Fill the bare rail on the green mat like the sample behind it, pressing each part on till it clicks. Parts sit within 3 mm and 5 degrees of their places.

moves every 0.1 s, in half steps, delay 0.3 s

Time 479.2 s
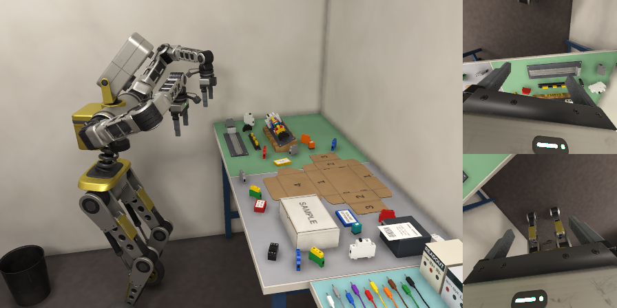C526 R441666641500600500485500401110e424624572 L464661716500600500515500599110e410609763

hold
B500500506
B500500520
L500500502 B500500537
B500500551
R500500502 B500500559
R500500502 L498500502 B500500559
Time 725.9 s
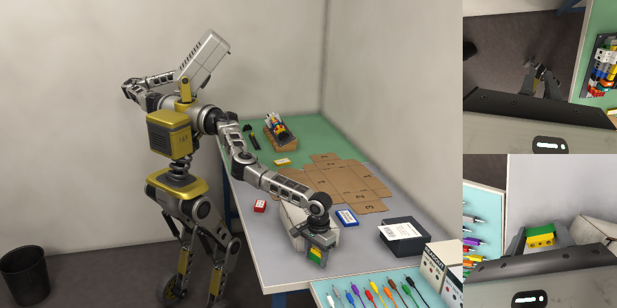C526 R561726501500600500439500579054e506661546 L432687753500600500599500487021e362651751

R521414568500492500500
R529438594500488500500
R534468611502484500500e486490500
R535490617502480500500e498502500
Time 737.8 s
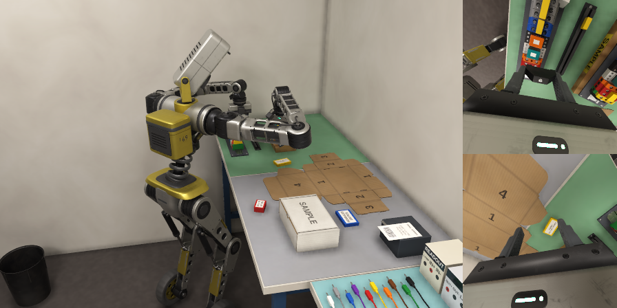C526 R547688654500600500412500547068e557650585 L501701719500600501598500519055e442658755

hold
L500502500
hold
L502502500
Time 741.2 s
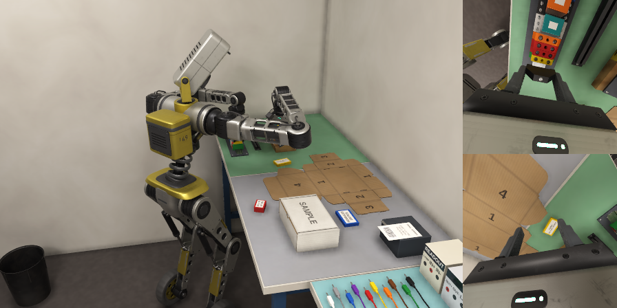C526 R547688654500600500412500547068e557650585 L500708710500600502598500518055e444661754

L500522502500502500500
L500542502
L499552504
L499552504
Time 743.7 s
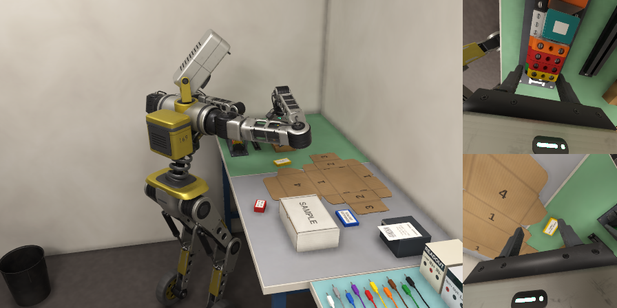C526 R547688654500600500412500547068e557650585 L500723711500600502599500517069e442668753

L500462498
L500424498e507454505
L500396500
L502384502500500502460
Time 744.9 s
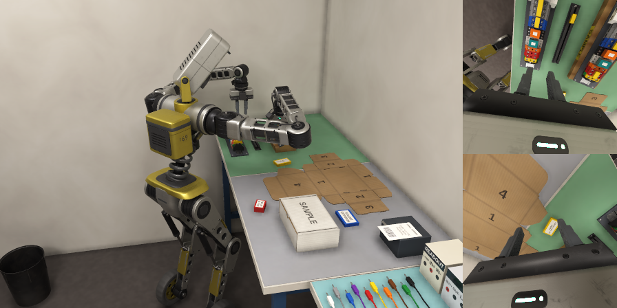C526 R547688654500600500412500547068e557650585 L507678729500600500599500517029e442639754

L540550590
L530584566
L518610537e506550501
L506620511e499556506
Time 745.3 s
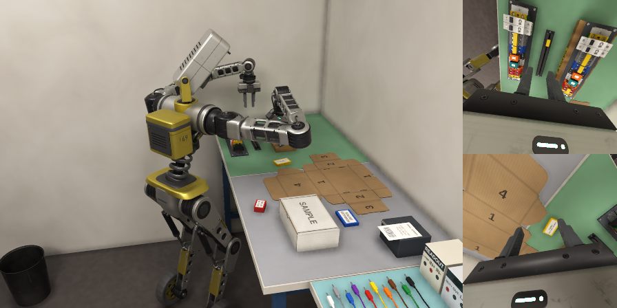C526 R547688654500600500412500547068e557650585 L516680750500600499599501517029e445640752

L500604500
L500578500
L500542500
L500514498
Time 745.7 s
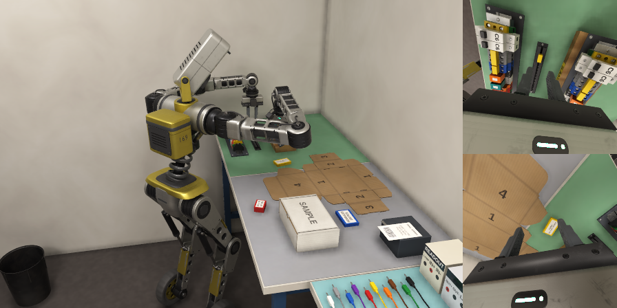C526 R547688654500600500412500547068e557650585 L519705757500600500599501517029e447653752

hold
hold
L500528502
L500556502500498500500
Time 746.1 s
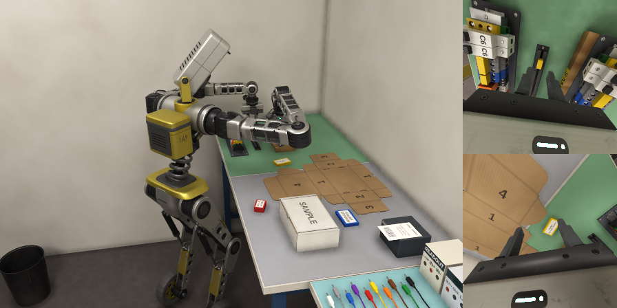C526 R547688654500600500412500547068e557650585 L519711757500600500599500517029e447656752

L498560502
L500548502
L500526502
L500508500
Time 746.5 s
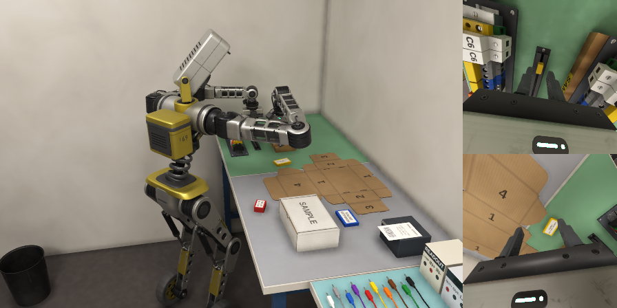C526 R548688654500600500412500547068e557650585 L519720757500600500598500518029e447661752

hold
L500500500500500500471
hold
hold
hold
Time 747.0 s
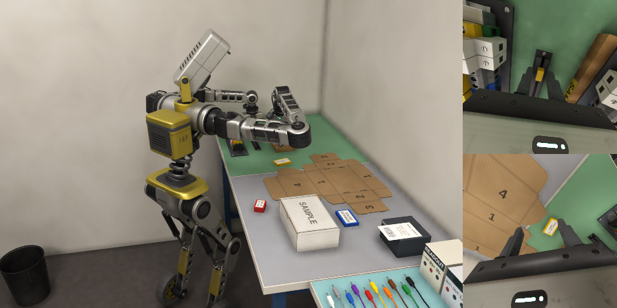C526 R547688654500600500412500547068e557650585 L519723757500600500598500518029e447663751

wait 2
L500466498
L497430495
L490408486
L481406468
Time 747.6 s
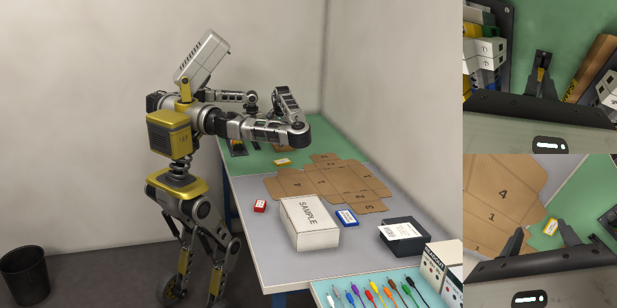C526 R547688654500600500412500547068e557650585 L519724757500600500598500518011e447663751

L468420446e474462520
L456442426e466470519
L448470412
L444494408498502502500
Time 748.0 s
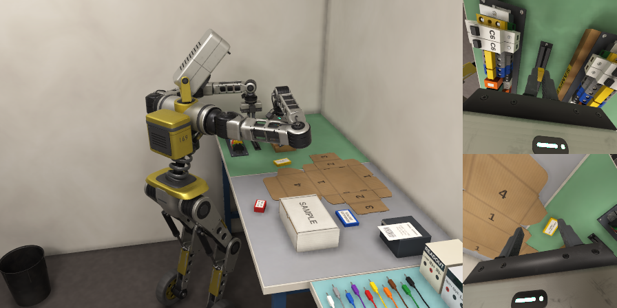C526 R547688654500600500412500547068e557650585 L517705753500600500598500518011e445655754

L444512408
L450528413
L464542437
L480548464
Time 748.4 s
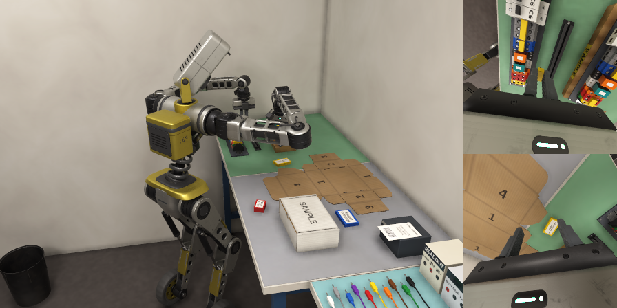C526 R548688654500600500412500547068e557651585 L506697735500600501599500517011e438651757

L492532485500500500500
hold
hold
hold
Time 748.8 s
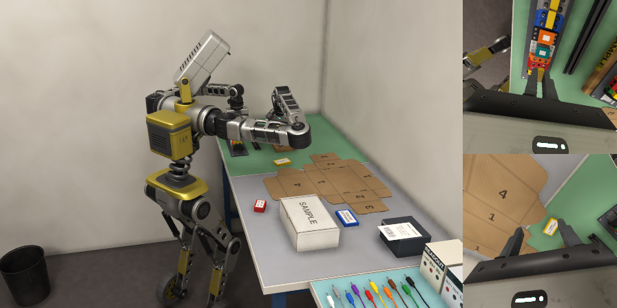C526 R547688654500600500412500547068e557651585 L498706720500600500599500517011e437657758

L500510500
L500518500
L500520500
L500516500e500498500
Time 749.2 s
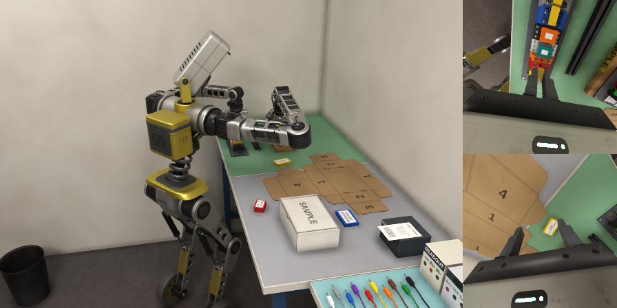C526 R547688654500600500412500547068e557651585 L498706720500600500599500517011e437657758

Le500494500
hold
hold
hold
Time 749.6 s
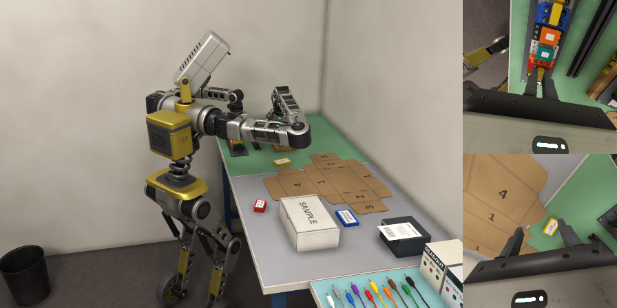C526 R547688654500600500412500547068e557651585 L498710720500600500599500517011e437658758

L500508500
L500516500
L500520500
L500524500
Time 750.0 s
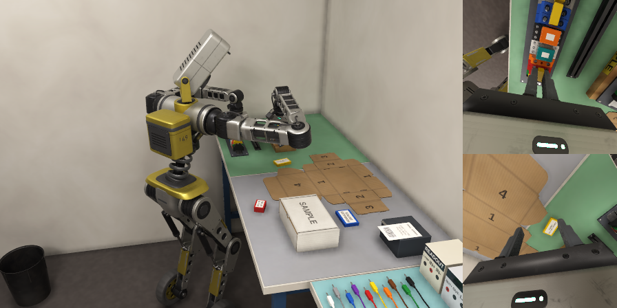C526 R547688654500600500412500547068e557650585 L498711720500600500599500517011e437658758

L500530500
L500534500
hold
L500536500
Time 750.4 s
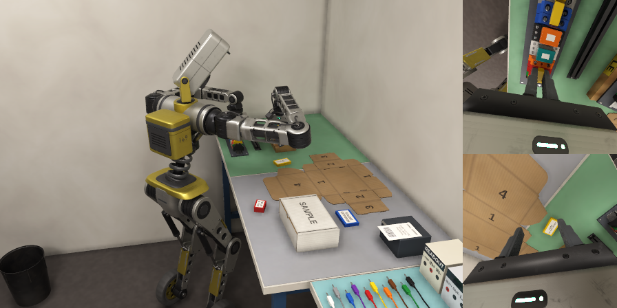C526 R547688654500600500412500547068e557650585 L498712720500600501599499517011e437658758

hold
hold
L500516500
L500500500
L500498500
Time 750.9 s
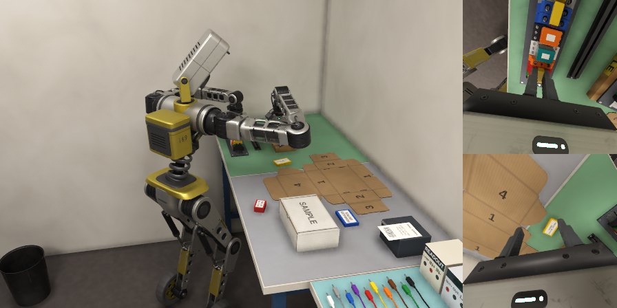C526 R547688654500600500412500547068e557650585 L498712720501600500599499517011e437659758

L500496500500500500500
hold
hold
L500496500500500500510
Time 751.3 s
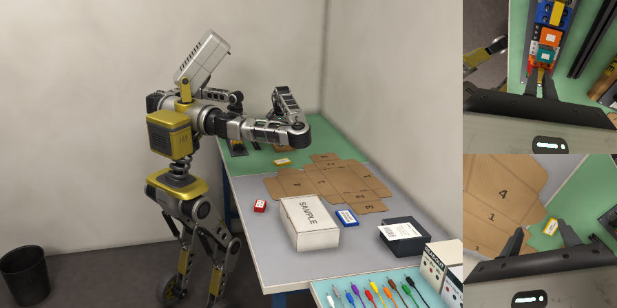C526 R548688654500600500412500547068e557650585 L498712720500600500599500517011e436659758

hold
L498492500500500502540
L496462501500500502540
L491426505500500500539
L469406517
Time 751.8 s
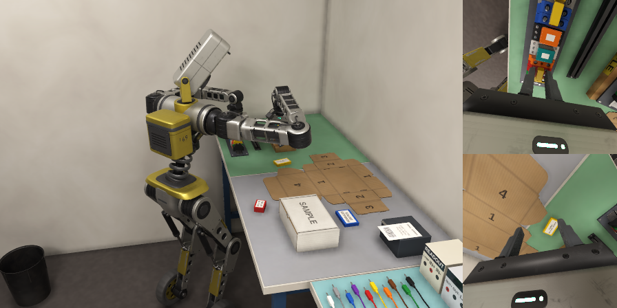C526 R547688654500600500412500547068e557650585 L498711720500600500599500517035e436658758

L444408529500498500500
L418434543500480500500
L400464552500464502500e392478529
L391486557500462502500e377490522
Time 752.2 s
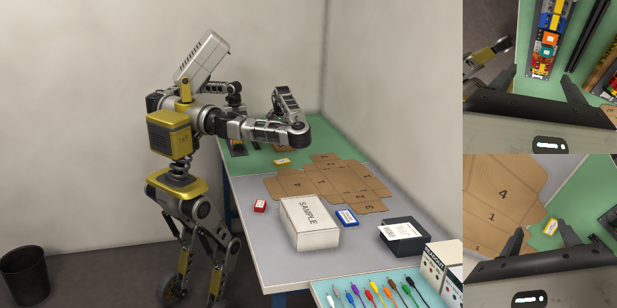C526 R548688654500600500412500547068e557650585 L495697722500600500599500517090e434652759

L389496557500466500500
L387502556500468502500
L387504558500470502500
L389502559500470502500
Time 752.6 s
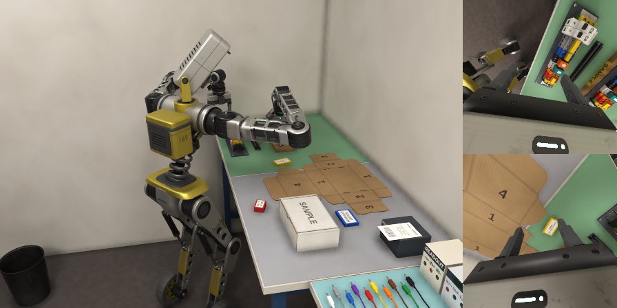C526 R547688654500600500412500547068e557650585 L474687732501600500593499537090e411647765

L391502557500472502500
L407502547500476502500
L431502535500482502500
L465500518500490502500
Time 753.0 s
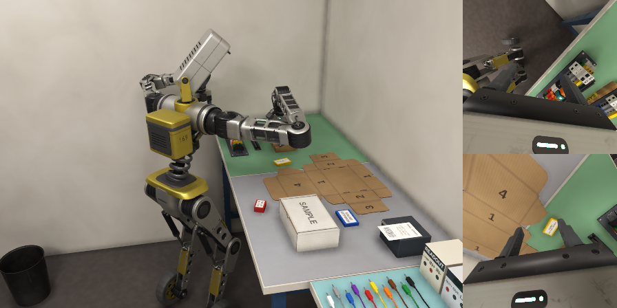C526 R547688654500600500412500547068e557650585 L449687744501600500582499558090e380649761

L489500506
hold
hold
hold
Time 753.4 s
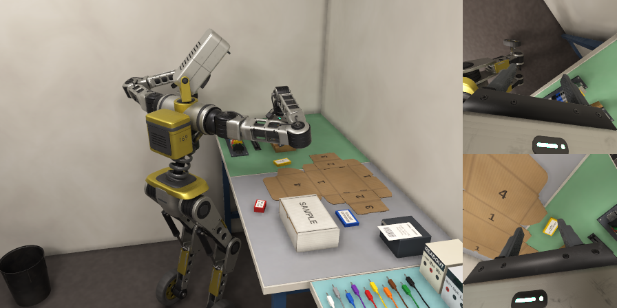C526 R547688654500600500412500547068e557650585 L433687752500600499573500568090e363650752

hold
hold
hold
hold
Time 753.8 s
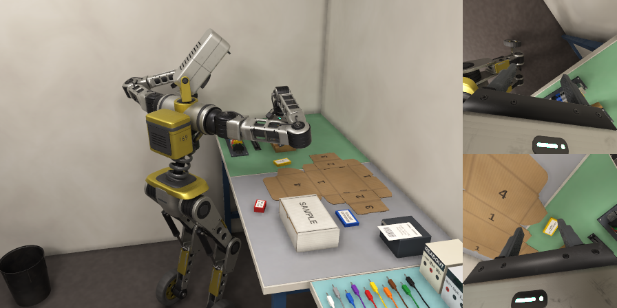C526 R547688654500600500412500547068e557650585 L433687752500600500573500569090e363650752

hold
hold
hold
hold
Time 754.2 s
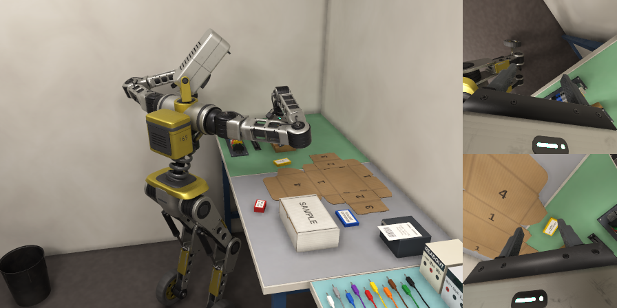C526 R547688654500600500412500547068e557650585 L433687752500600500573501569090e364650752

done
